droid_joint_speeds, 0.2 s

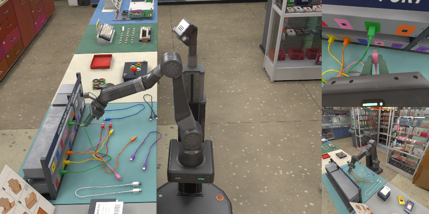R joints 84 20 87 14 34 -22, 86 -564 133, 20 -60 -77, -95 -32 0, 15. Torso joints 315. Base. Camera 1596 -13 1228, -83 -8 -54, -8 100 -3

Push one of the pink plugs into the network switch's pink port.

[-0.23, 0.33, 0.21, -1.07, -0.63, 1.59, 1.00, 0.000, 0.000, 0.000, 0.00]
